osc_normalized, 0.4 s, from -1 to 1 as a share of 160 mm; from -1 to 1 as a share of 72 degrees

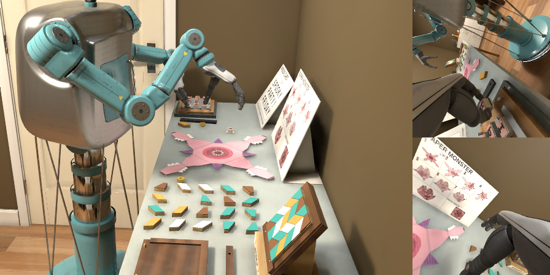R 478 51 257, 0 0 -100, 100 0 0, 96, tips 15 -12 123, 21 106 124, 4 106 125. L 183 578 64, 48 12 -87, -24 97 0, 9, tips 15 -30 124, 16 -64 125, 6 -45 63. Base. Camera 814 -1369 733, -25 89 -38, 96 27 3

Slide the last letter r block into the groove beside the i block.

[0.000, 0.000, 0.000, 0.000, 0.000, 0.000, -1.00, 0.000, 0.000, 0.000, 0.000, 0.000, 0.000, 0.000, 0.000, 0.000, 0.005, -0.001, -0.034, 0.000, 0.000, 0.000, 1.00, 0.000, 0.000, 0.000, 0.000, 0.000, 0.000, 0.000, 0.000, 0.000, 0.000, 0.000, 0.000]
